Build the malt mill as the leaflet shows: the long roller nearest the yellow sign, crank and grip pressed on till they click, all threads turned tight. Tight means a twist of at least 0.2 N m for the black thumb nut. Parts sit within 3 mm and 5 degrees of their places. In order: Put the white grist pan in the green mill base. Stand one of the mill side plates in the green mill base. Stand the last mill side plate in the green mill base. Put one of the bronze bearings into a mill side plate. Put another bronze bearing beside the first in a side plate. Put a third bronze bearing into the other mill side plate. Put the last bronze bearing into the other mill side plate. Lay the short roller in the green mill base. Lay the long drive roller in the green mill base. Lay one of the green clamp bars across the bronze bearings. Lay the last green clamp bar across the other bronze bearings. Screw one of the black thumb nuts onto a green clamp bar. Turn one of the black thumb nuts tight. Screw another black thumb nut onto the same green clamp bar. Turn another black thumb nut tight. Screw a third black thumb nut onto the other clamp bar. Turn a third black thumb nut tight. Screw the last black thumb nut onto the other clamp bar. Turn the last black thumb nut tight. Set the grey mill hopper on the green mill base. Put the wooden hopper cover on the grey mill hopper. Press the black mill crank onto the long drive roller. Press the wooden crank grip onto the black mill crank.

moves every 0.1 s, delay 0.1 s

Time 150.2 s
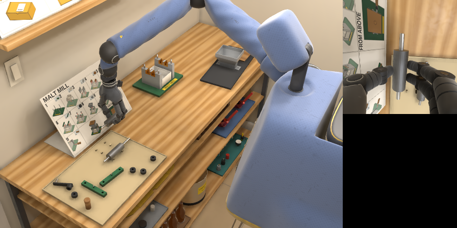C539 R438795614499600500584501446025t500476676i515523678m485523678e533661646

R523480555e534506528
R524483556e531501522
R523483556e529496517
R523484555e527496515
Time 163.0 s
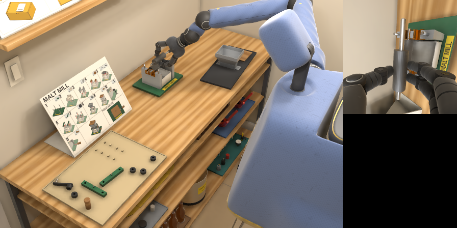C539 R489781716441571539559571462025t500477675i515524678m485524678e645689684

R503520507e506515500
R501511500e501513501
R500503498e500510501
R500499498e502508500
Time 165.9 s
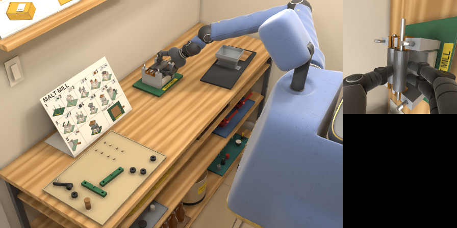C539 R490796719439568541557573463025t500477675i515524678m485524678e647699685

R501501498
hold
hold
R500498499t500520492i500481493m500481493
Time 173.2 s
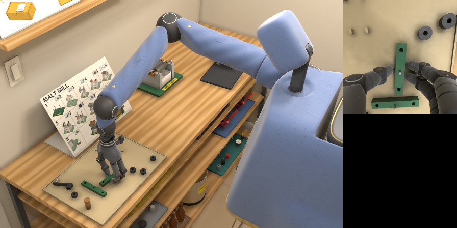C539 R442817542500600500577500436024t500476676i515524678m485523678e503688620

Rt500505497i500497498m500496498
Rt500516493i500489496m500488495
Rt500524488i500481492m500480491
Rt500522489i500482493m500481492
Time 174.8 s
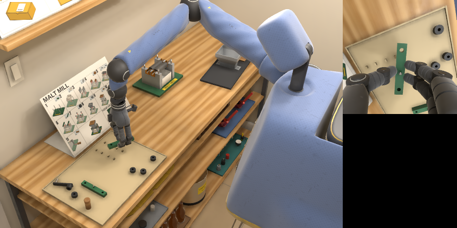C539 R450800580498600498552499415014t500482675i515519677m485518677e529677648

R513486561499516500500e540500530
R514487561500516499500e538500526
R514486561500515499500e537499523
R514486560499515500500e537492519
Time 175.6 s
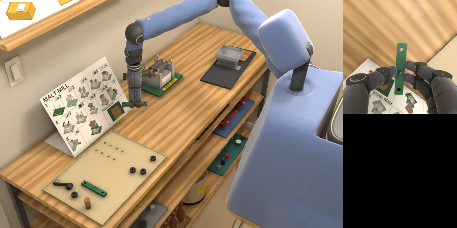C539 R461789635497600496508496400014t500482675i515519677m485518677e563670670

R514489561500516499500e525504511
R514489561500515500500e521504509
R514489561500515500500e520504508
R514489561500516500500e515503506
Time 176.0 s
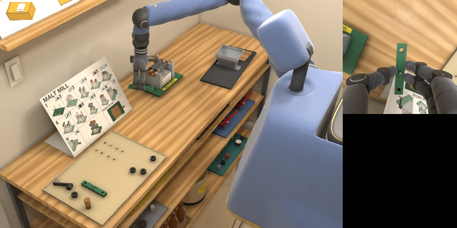C539 R467785663497600494484494401014t500482675i515519677m485518677e575671675

R514490560499516499500e512505505
R514491561499515499500e507507504
R513494559500515499500e502506502
R512497552500513499500e499507501
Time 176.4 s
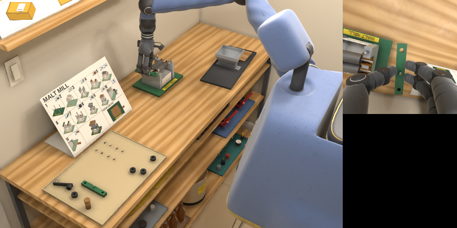C539 R472781690496600492462491408014t500482675i515519677m485518677e582672677

R509499541500511500500e495506500
R506502526501507500500e494507500
R503503513501503500500
R501501504501501500500
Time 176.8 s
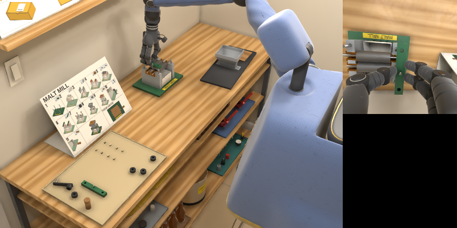C539 R476782709495600492447491416014t500482675i515519677m485518677e582674678

R501500500501501500500
Ri500481492
hold
hold
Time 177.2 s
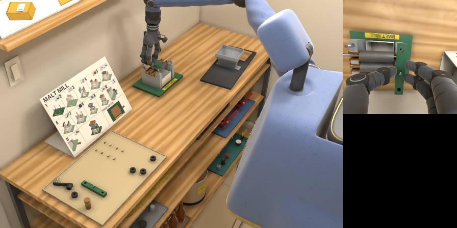C539 R477783711495600493446491416014t500482675i515519677m485518677e582675678

hold
hold
R500497498
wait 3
R500499498501500498500
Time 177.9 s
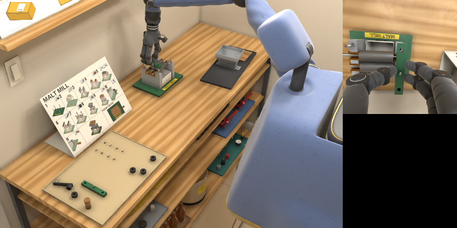C539 R477783710495600493446491416014t500482675i515519677m485518677e582675678

R500501498504500496500
R499503498506499494500t500521491i500480492
R500503498505499495500
R501504498
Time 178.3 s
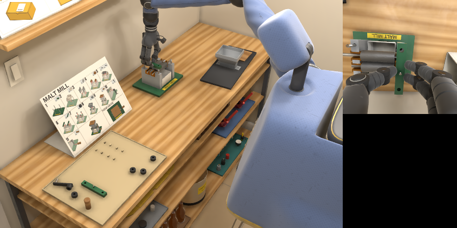C539 R476784711500600497446498416014t500482675i515518677m485518677e577674676

R501504499
R501504499
R501504498
R500504498
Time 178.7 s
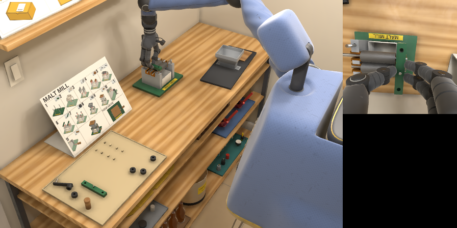C539 R477786711502600499446501416014t500482675i515518677m485518677e576675676

R501502499
R501500499
R501499499
R500499498
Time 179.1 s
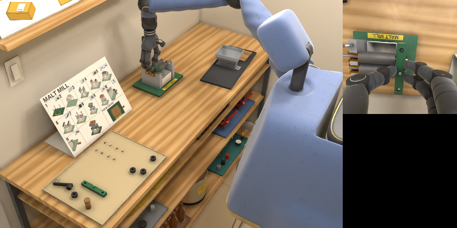C539 R477788711502600499446501416014t500482675i515518677m485518677e576676676

R499499498
hold
R501499499
R502499498
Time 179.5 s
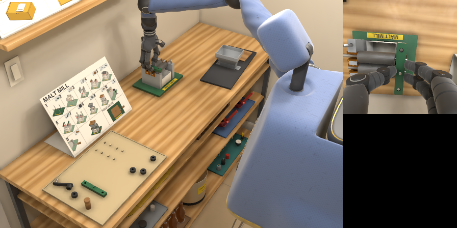C539 R476789711502600499446501416014t500482675i515518677m485518677e575676676

hold
hold
R500500499
R500502499
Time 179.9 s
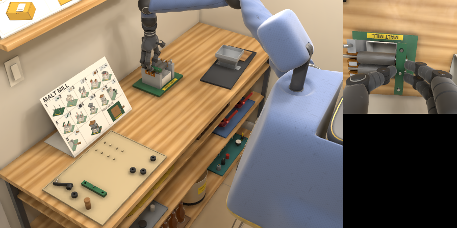C539 R477789710502600499446501416014t500482675i515518677m485518677e576676676

R501504498
R501504498
R501503498
hold
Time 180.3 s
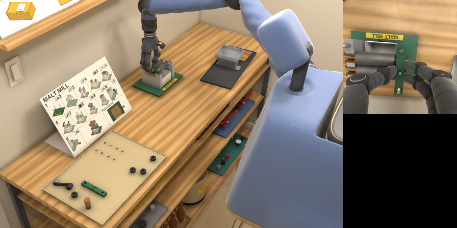C539 R477791710502600499446501416014t500482675i515518677m485518677e576678677

hold
R500498499
hold
hold
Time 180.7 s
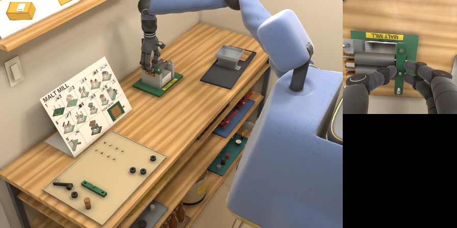C539 R477791711503600499446501416014t500482675i515518677m485518677e575678676

R501498498
hold
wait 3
Rt500518493i500484494m500484494
Rt500507498i500494498m500494498
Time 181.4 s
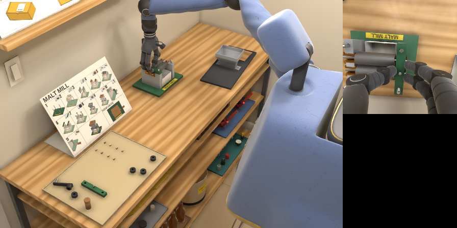C539 R477791710502600499446501416014t500482675i515518677m485518677e576678677

Rt500499500i500501500m500501500
Rt500498500i500502500m500502500
Rt500497500i500503500m500503500
Rt500496500i500503500m500503500
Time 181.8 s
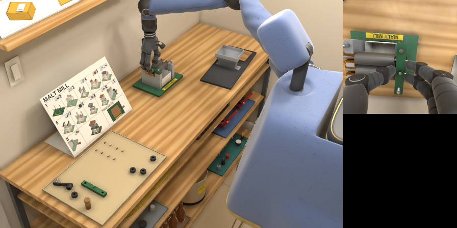C539 R477791710502600499446501416018t500480676i515521678m485520678e576678677

Rt500493500i500505500m500505500
Rt500492500i500505500m500505500
Rt500493501
Rt500495501
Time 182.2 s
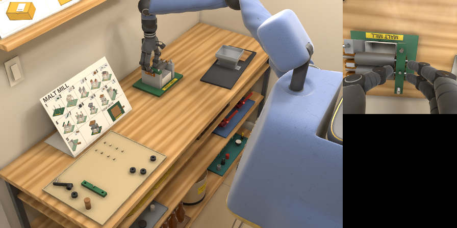C539 R477791710502600499446501416031t500472676i515526678m485525678e576678677

Rt500496501
Rt500497501
R500498499t500498501
R500494499t500499501
R500488497
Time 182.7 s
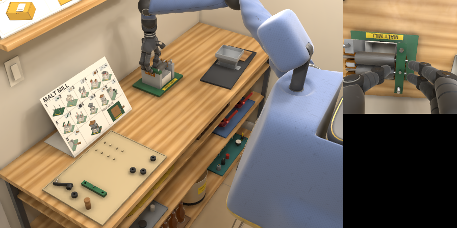C539 R477791710502600499446501416035t500468677i515527678m485526678e575678676

R498478490500496500500t500502500
R495470480500491500500t500503499e495480493
R490474465500484500500e492473490
R487484451500477500500e490480491
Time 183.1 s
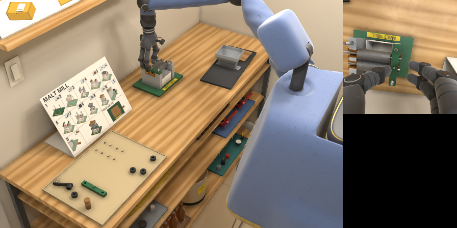C539 R475782705502600500455501411034t500470677i515527678m485526678e576672675

R485494444499474500500t500501500e488488492
R485500444499473500500e486492492
R485503444499473500500
R485504443499473500500
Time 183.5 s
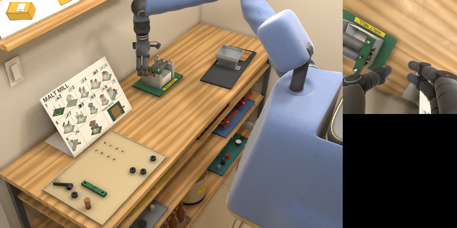C539 R469780681502600500492501400033t500471676i515527678m485527678e573664671

R484505442499473500500
R484506443499473501500
R484506443499472501500
R485507444499473500500
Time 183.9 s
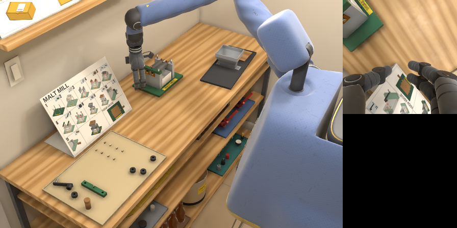C539 R462783657502600501533500406032t500471677i515527678m485527678e565662668

R484507443499473500500
R484508443499473500500
R485508443499473500500
R485508443499473501500e471500482
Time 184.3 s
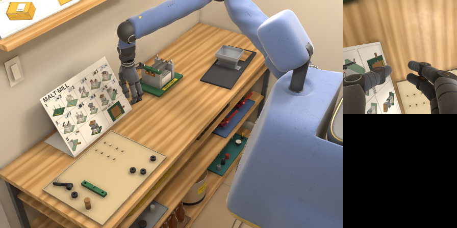C539 R455787633502600501569499427032t500471677i515527678m485527678e553661661

R485508443499473501500e470498479
R485507444499473501500e469499477
R485508443499473500500e468501476
R485508443499473500500e467502474
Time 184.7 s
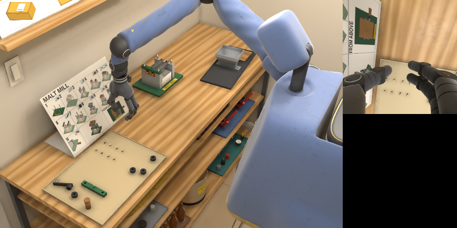C539 R449791608501600500592499461032t500471677i515527678m485527678e540660651

R484509444499473501500e467502472
R485509444499474501500
R485508443500473501500
R485508443500473501500
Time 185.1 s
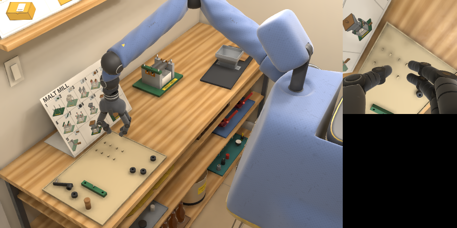C539 R442796584501600500600499501032t500471677i515527678m485527678e526659638

R484509443499473501500e468503462
R485509444499473500500
R485509444500473501500
R485509444500473501500
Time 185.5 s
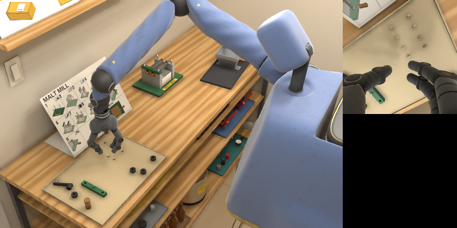C539 R435800560501600500591499541032t500471677i515527678m485527678e512659621

R485509444500474501500
R485509445500474501500e475504454
R487508451500477501500e479503457
R489506459499481501500e484504465
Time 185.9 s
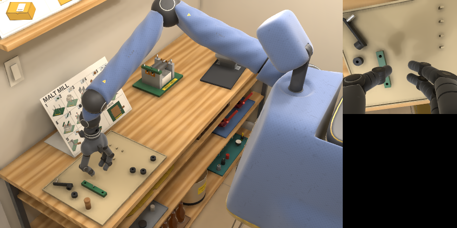C539 R429805536500600500568500574032t500471677i515527678m485527678e500661601

R493504472499487500500e490504477
R496502483500492500500e493504485
R499500492500496501500
hold
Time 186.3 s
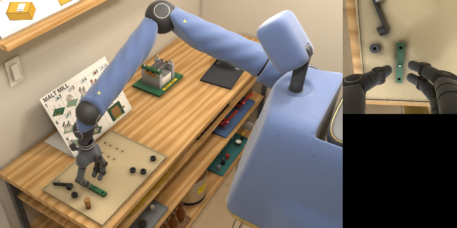C539 R426807525500600500554500584032t500471677i515527678m485527678e495661589

hold
hold
hold
hold
R501499501
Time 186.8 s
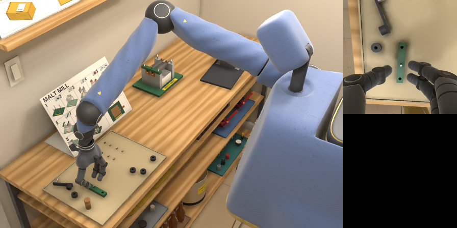C539 R426807525500600500553500585032t500471677i515527678m485527678e495661589

hold
R501499500
hold
hold
R501503499
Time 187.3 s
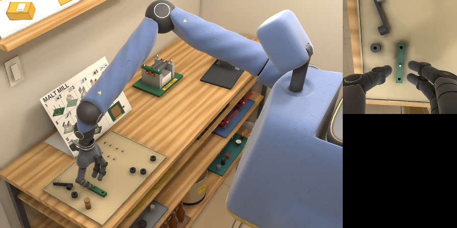C539 R426807525500600500553500585032t500471677i515527678m485527678e495661589

R501509499
R501517500
R501521500
R501518499
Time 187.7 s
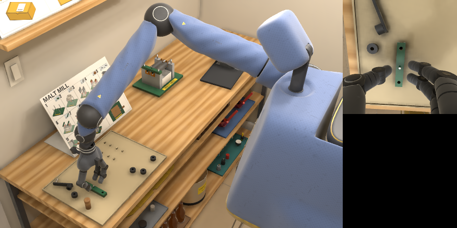C539 R426812526500600500553500585032t500471677i515527678m485527678e494664589

R500512499
hold
hold
R501499499
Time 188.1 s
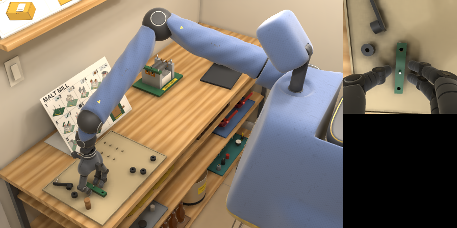C539 R426817525500600500553500585032t500471677i515527678m485527678e493669589

hold
Rt500504500i500497500m500497500
Rt500512500i500489500m500489500
Rt500512500
Rt500502499i500499500m500499500
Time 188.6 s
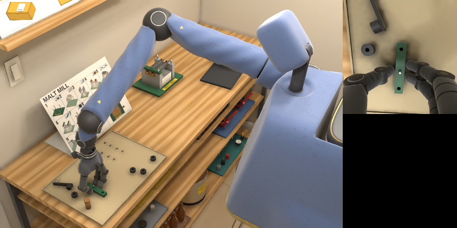C539 R426817525500600500553500585019t500479677i515521678m485521678e493669589

Rt500509495i500494497m500493497
Rt500519491i500486494m500486494
R500498499t500524489i500481492m500481492
R501492500
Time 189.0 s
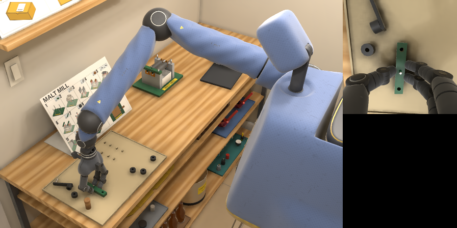C539 R426817525500600500553500585014t500482675i515519677m485519677e493669589

R502486503i500481492m500481492
R506479515
R510475529
R515475544501500499500
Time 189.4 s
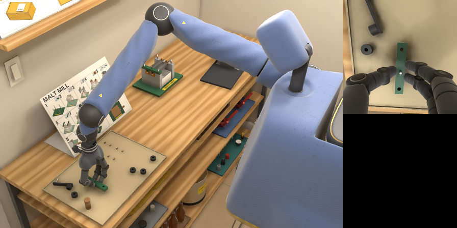C539 R428811530499600500553500585014t500482675i515519677m485519677e495665592

R519479554e525479536
R520481560e528480539
R521483561e530482540
R521484560501500499500
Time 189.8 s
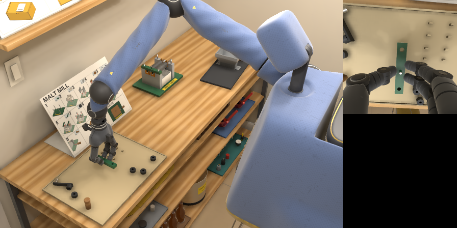C539 R435802554500600501553500585014t500482675i515519677m485519677e506655608

R521485561
R520485561
R520485561501500499500
R521487560e530489527
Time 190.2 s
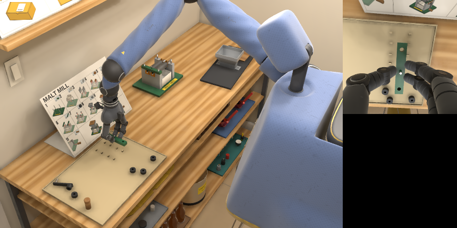C539 R444796582500600501553499585014t500482675i515519677m485519677e521648625

R520487560501500499500
R520487560502500499500
R521487562
R520487560501501499500e535512537
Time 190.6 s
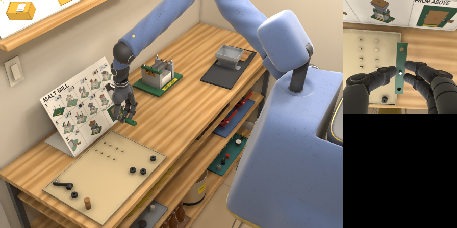C539 R452791609501600502553497585014t500482675i515519677m485519677e536643638

R520488559501501499500e538532548
R520490560e539542549
R521490560502500499500e536531537
R521489561
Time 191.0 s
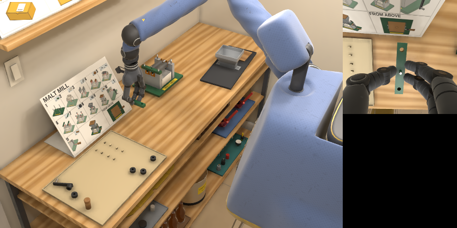C539 R461787636502600502554497584014t500482675i515519677m485519677e554652657

R520488560502500499500
R520488560
R520489561e525511516
R521491561502500499500e523515516
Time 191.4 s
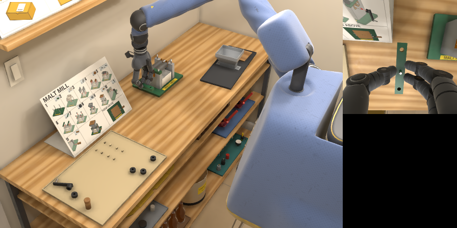C539 R470782663503600504554495584014t500482675i515519677m485519677e568655666

R521492562e519510511
R520491561e515504507
R521491561502500499500e511503505
R521492561e507505504
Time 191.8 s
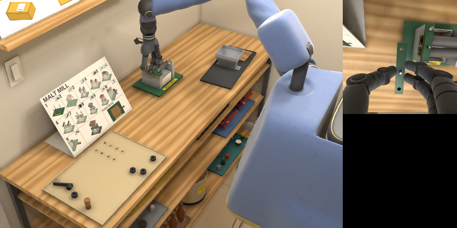C539 R478779691503600504554494584014t500482675i515519677m485519677e578658672

R520494561e504508504
R521496561e500507503
R520498560502501499500e496509502
R517502552e492513502
